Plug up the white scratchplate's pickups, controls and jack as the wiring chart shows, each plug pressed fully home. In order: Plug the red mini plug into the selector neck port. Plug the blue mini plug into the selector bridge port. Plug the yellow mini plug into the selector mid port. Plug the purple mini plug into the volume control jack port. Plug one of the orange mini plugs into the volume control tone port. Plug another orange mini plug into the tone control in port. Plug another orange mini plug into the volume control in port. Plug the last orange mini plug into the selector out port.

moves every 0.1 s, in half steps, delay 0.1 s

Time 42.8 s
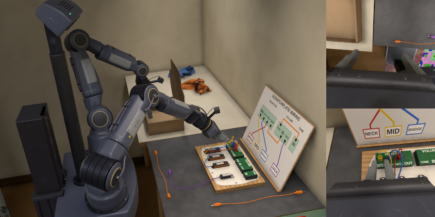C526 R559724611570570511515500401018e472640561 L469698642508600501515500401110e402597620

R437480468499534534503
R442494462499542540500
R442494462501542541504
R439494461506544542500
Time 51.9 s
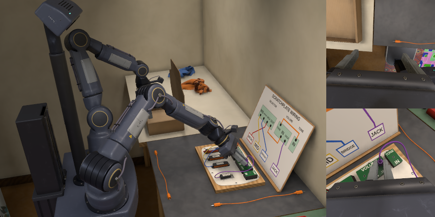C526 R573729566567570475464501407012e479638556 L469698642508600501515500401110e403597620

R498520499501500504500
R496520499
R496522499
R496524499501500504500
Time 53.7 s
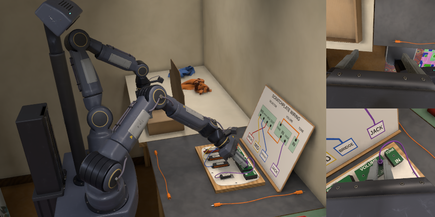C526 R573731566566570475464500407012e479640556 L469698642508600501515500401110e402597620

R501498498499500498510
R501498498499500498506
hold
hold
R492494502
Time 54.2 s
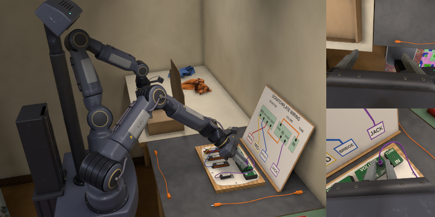C526 R573731565567570474464500407019e479640556 L469698642508600501515500401110e403597620

R481482505
R465466510501500502500
R451454510503498503500
R448456494506494515503
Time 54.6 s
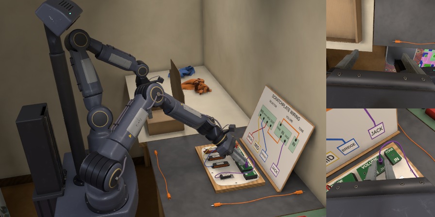C526 R570727567567570475464500407018e476636556 L469698642508600501515500401110e403597620

R456470469511490532500
R468484447513486546504
R475490439515484552500
R475492439515484552500
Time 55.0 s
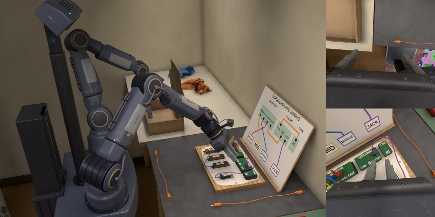C526 R561720562553583484470500405022e479621541 L469698642508600501515500401110e403597620

R474494437513484554500
R475500439511482555500
R475506439509482554500
R475514439509482554503
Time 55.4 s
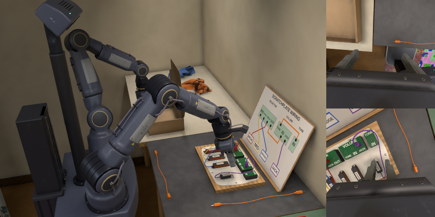C526 R556719550521598496482500402022e492617514 L469698642509600501515500401110e403597620

R473520439507484554500
R475526439505484555500
R473532441503484555500
R473536441502484553500
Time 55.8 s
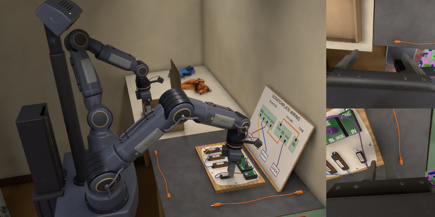C526 R550722538484599501494500400022e502626502 L469698642509600501515500401110e403597620

R473540441500484552500
R477536448498486544500
R480534458496488538500
R483526467498490530500
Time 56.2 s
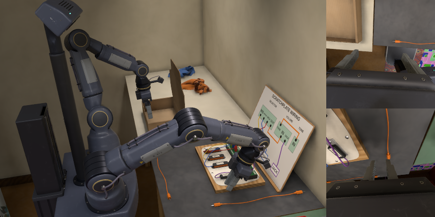C526 R545729526450587498505501400025e512642499 L469698642508600501515500401110e402597620

R487520475498492521500
R491512484497496513500
hold
hold
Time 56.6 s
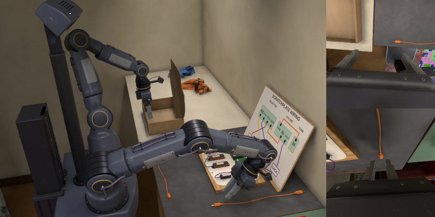C526 R543733521437577494510501401025e515652500 L469698642508600501515500401110e403597620

hold
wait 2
R500502500
hold
hold
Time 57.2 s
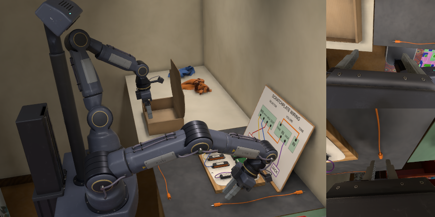C526 R543733521436577494510500401025e515653500 L469698642508600501515500401110e403597620

R498502501
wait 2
R482516497500498500500
R467530495500496500500
R459538493500496500500
R461538494
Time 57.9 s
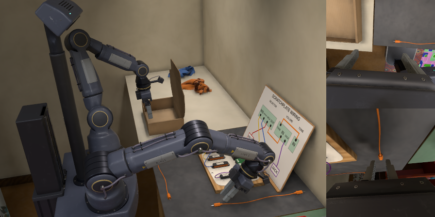C526 R540736521436577493511500401025e515652499 L469698642508600501515500401110e403597620

R472534497500498500500
R487524499
R496514499
hold
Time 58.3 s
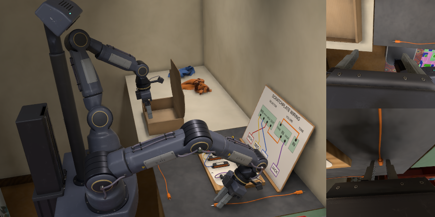C526 R534743520436577492513500401025e515651499 L469698642508600501515500401110e403597620

hold
R498502499500500500475
hold
hold
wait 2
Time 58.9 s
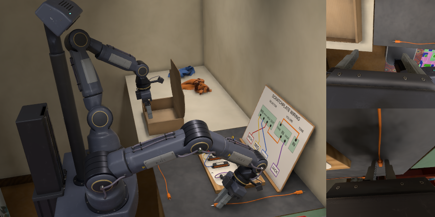C526 R534743520436577492513500401014e515652499 L469698642508600501515500401110e403597620

hold
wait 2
R491486498
R481466497501500498500
R461448494501500489500
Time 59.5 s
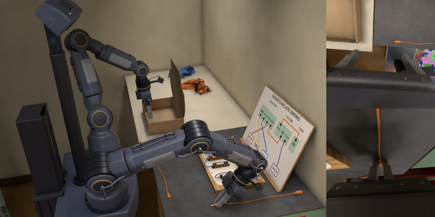C526 R534742520436577492513500401012e515651498 L469698642508600501515500401110e403597620

R444442493503498481500
R431440490505498474500
R423442490506500469500e418378452
R418440488505500465500e401382451
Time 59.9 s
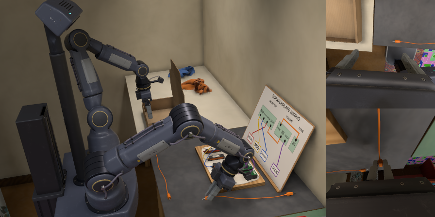C526 R524731519446584493514500401012e506630493 L469698642508600501515500401110e403597620

R424440494504500462500
R451444518507500457500
R488450545507500452500
R536462575507498450500
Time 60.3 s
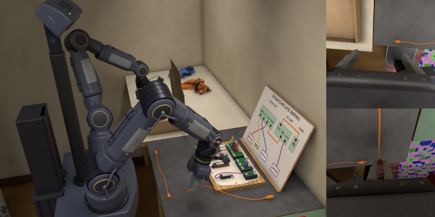C526 R510719519471596496514500401012e484608485 L469698642508600501515500401110e403597620

R572476594507498452500
R594486607509500450500
R597494608509500450500
R597504608509498450500
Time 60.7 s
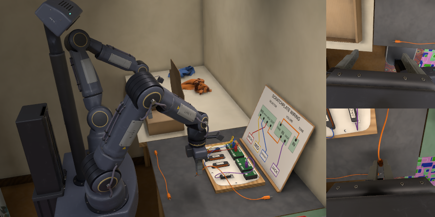C526 R522713537506600501514500401012e478604492 L469698642508600501515500401110e402597620

R597514608509498450500
R594524607509500450500
R594530605509500450500
R595536596507500450500
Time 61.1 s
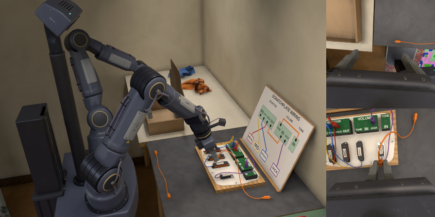C526 R542715559539592506515501401012e480607513 L469698642508600502515500401110e402597620

R595538586507500452500
R588532563507498457500
R580526540506498463500
R564520522505500472500
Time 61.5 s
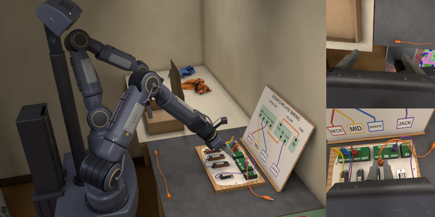C526 R561722576566574511515501401012e473622547 L469698642508600501515500401110e402597620

R544514510503500481500
R523508502
hold
R503502495499500498500
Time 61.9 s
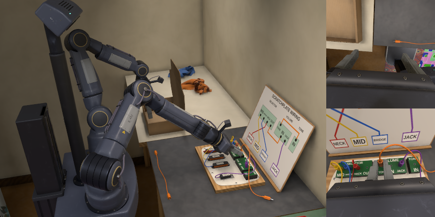C526 R570725580576564513516501401012e466638563 L469698642508600501515500401110e402597620

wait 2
R499500498
hold
R499502498
R501508498499502498500
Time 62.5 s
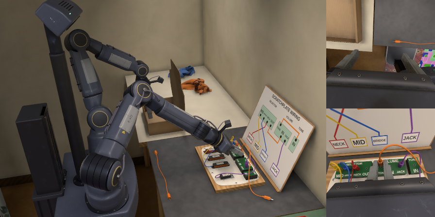C526 R571725580576564513516500401012e466638563 L469698642508600501515500401110e402597620

R501510498
R499510498
R499508498
R499510498
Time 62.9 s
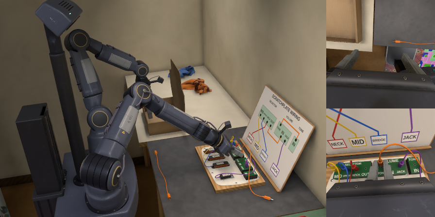C526 R571726579577563512515500401012e465641565 L469698642508600501515500401110e402597620

R499510498
R499512498
R498510499499500502500
R498510499
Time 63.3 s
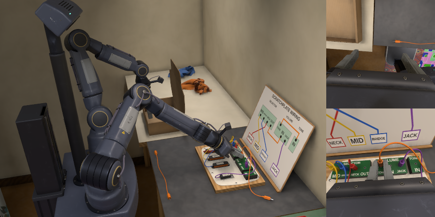C526 R571728579577563512515500401012e465643566 L469698642508600501515500401110e402597620

hold
R497508497
hold
hold
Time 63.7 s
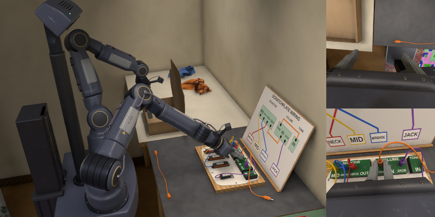C526 R571729579576564512515500401012e466643566 L469698642508600501515500401110e402597620

R498510499
R497516497
R497520497499500504500
R495520497
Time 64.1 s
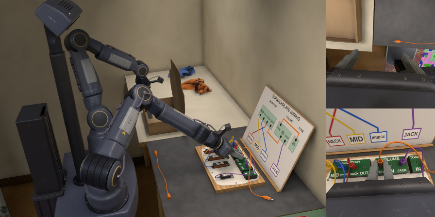C526 R571730579576563512515500401012e465644566 L469698642508600501515500401110e403597620

R495522497
R495524497
hold
hold
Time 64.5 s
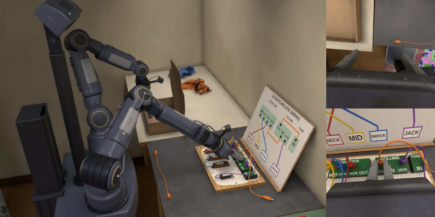C526 R571731579576564511515499401012e466645567 L469698642509600501515500401110e403597620

R495516497
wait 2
R497512497
R498506499501500502500
R499502498500500500500
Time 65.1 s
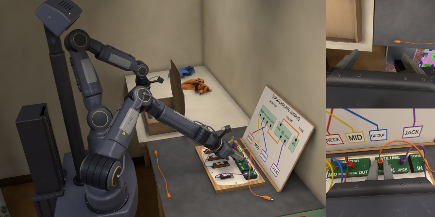C526 R571731579576563511515499401012e465645567 L469698642509600501515500401110e403597620

R499498498501500498500
hold
hold
hold
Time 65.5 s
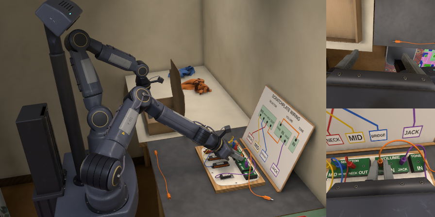C526 R571731579577563512515500401012e464647568 L469698642508600501515500401110e402597620

R499498498500500500510
R499498498500500500506
hold
hold
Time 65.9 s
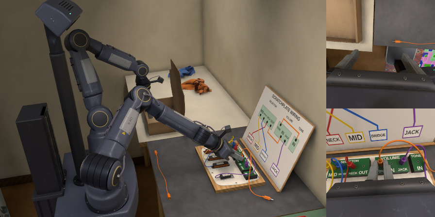C526 R571731579577563512515500401017e465646567 L469698642508600501515500401110e402597620

R491496498
R478484496 L500500500
R460468492500496500500
R444458485499492504500e451452495
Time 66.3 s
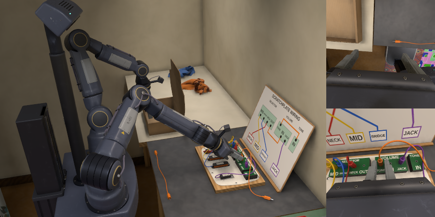C526 R569729579577563512515500401018e463644568 L469698642508600501515500401110e403597620

R450462477497482511500e483426467
R471476471493468521500e546404425
R493492467491458527503e595400386
R502494468491456525500e592424389
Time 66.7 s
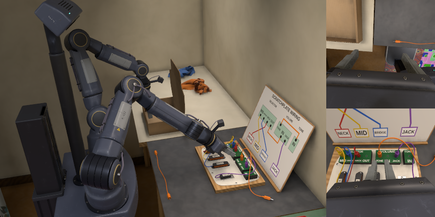C526 R560722575570569520528499404018e460631561 L469698642509600501515500401110e403597620

R502492470490456524505e562460425
R498494469486454525500
R498496463480452526500
R497496461478452525500
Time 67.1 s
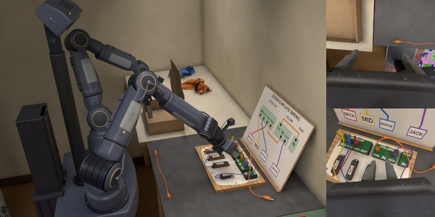C526 R560720569548582533557500418023e474621545 L469698642509600501515500401110e403597620

R497496461477452521503
R498496463474450520500
R500498465474450518500
R503500466471450516500
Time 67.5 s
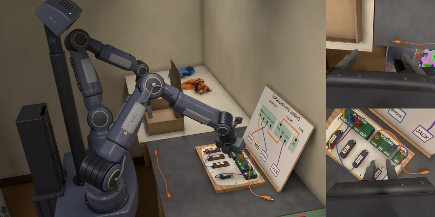C526 R560719562523593530581499442026e480624543 L469698642509600501515500401110e403597620

R505502465471450514500
R505504467470450511500
R507506467471452506503
R507508467470452504500
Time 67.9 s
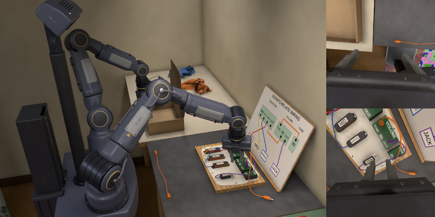C526 R561719555504599515597500474026e487630543 L469698642508600501515500401110e403597620

R509510466469452502500
R512510468468450498500e501534525
R512512468470452496500e490540538
R514514467469450494500e480546549
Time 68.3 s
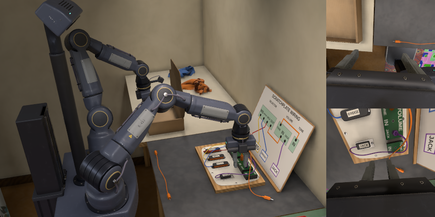C526 R563720548501600494600500509029e489637546 L469698642508600501515500401110e403597620

R514516469471452492500e477536544
R516518469470450488500e469534546
R518518468473452485500e466526541
R518520468474450482500e461526540
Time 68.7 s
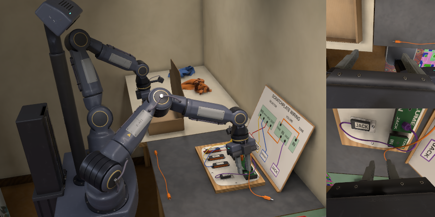C526 R566723542512596475590500543029e485645555 L469698642508600501515500401110e403597620

R520520467474450480500e461526538
R521522469475450478500e462520534
R522522469479452477500
R522526469483452476500
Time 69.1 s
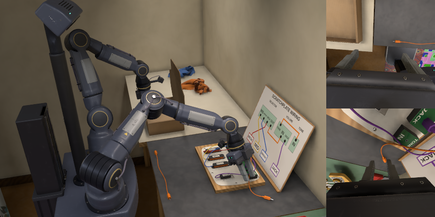C526 R571727536535587466570500572029e477650563 L469698642509600501515500401110e403597620

R521522471485456475500
R518520476487460477500
R515518481491468482500
R510514485494476485500
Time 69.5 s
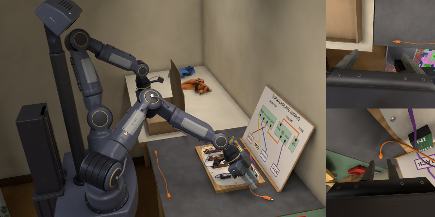C526 R575732530558576471544500590029e476648563 L469698642508600501515500401110e403596620

R506508490497484490500
R503504495
R501502498499498498500
hold
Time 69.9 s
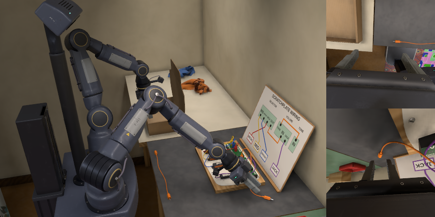C526 R577733528567571477532500595029e480643558 L469698642508600501515500401110e403596620

hold
R512514492502502499500
R528530488
R537540485502502501500
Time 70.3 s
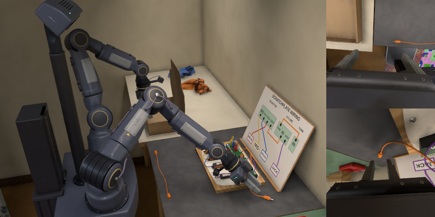C526 R578734528567570477532500595029e480644558 L469698642509600501515500401110e403596620

R534538486
R524532489500502500500
R511526495
R502514499
